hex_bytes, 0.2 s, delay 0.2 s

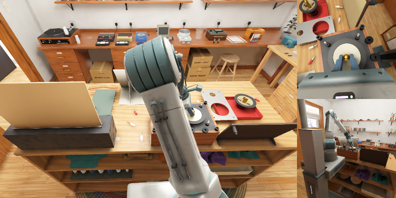R 227 570 489, 53 85 -7, -14 0 -99, 21. Base. Head -3 45. Camera 737, 0 70 71, 100 0 0

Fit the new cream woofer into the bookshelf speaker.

8238007D5800800800FD0800800800800800
